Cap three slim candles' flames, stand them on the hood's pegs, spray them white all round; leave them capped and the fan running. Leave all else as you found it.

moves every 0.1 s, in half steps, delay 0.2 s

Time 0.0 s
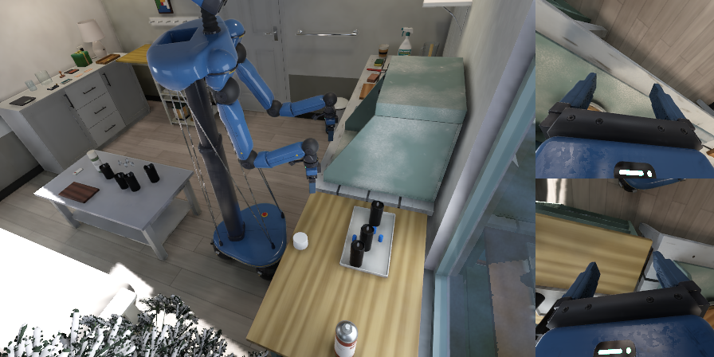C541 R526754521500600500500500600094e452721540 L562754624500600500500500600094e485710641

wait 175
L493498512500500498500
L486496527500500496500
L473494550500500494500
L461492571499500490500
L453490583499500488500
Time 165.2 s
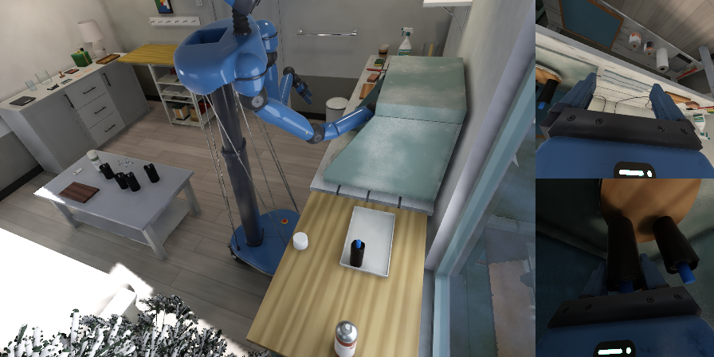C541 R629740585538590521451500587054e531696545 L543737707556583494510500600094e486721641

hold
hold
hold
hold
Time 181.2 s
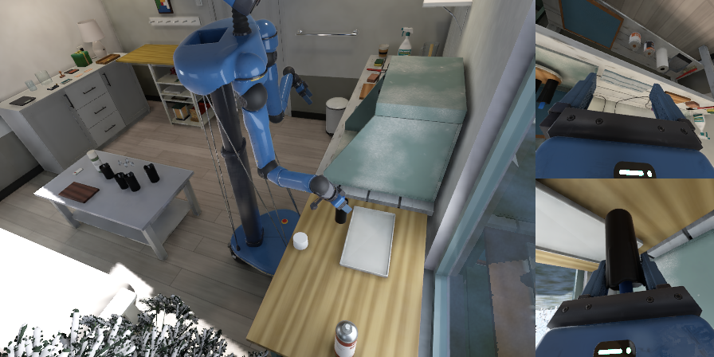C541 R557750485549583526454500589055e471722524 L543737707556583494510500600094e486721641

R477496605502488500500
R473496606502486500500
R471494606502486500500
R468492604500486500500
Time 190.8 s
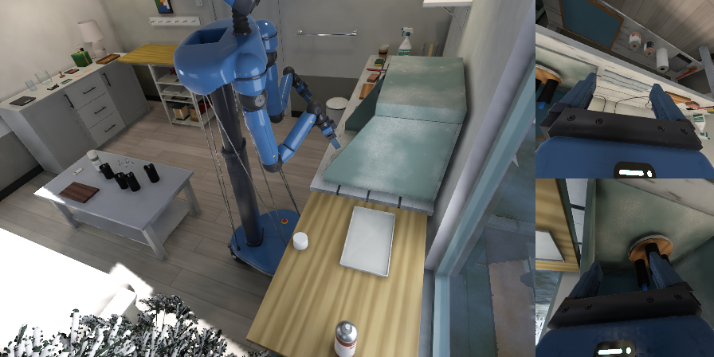C541 R559727563545590501498500600083e477721527 L543737707556582494510500600094e486721641

R483510395499510508503
R493514394499508506500
R499516395499506504500
R501518394499504504500
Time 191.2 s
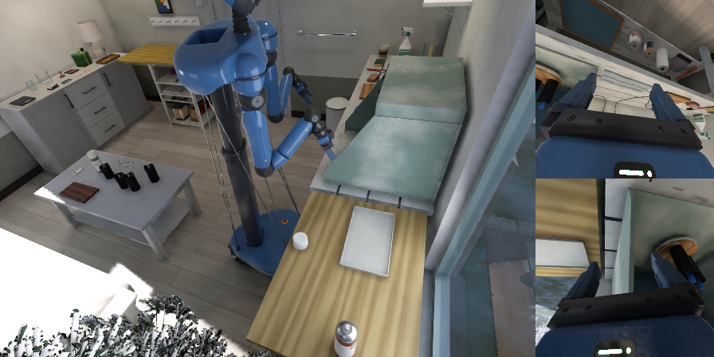C541 R554728541539592498505500600089e469722523 L543737707556582494510500600094e486721641

R503518396499504504505
R503520396499502504500
R503522394499502504500
R503520394499502504500
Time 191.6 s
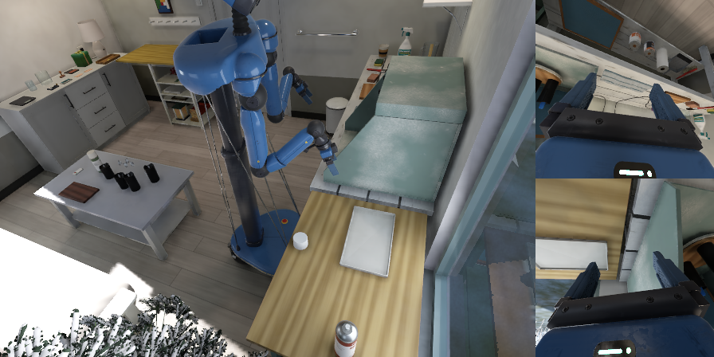C541 R554732518536593497508500600094e467721524 L543737707556582494510500600094e486721641

R501520396499500504500
R499522395499500504500
R497522395499500504500
R495520395499500504500
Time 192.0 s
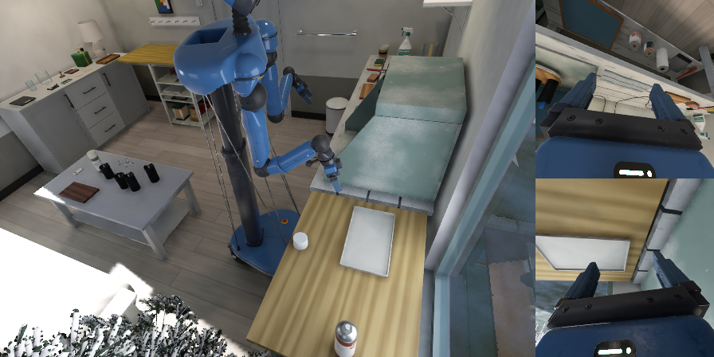C541 R554736495533594497508500600094e472722523 L543737707556582494510500600094e486721641

R495520395
R494518400500498502500
R493518408501498504500
R493514430
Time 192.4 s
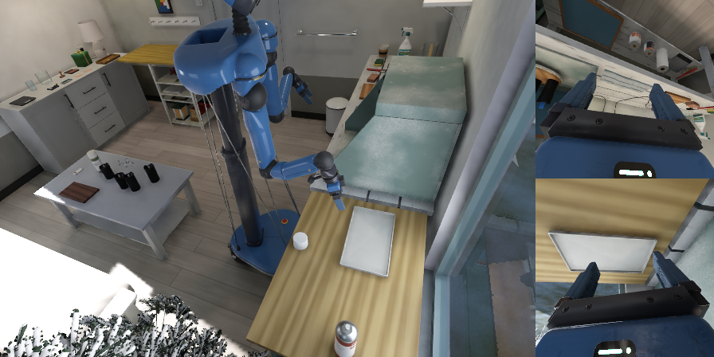C541 R553741473531595498508500600094e480721517 L543737707556582494510500600094e486721641

R495508454
R496502478
hold
R500500500
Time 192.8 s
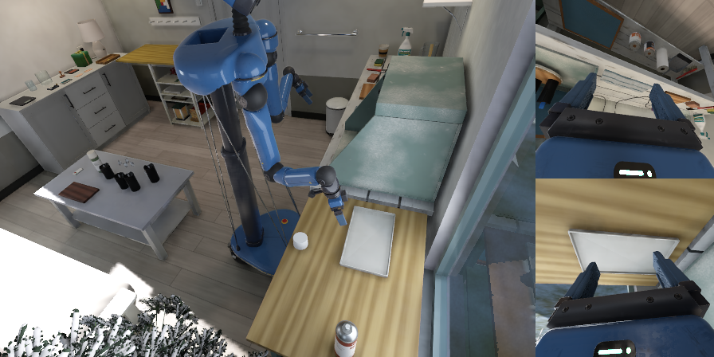C541 R552743459529596498507500600094e483720512 L543737707556582494510500600094e486721641

hold
hold
hold
hold
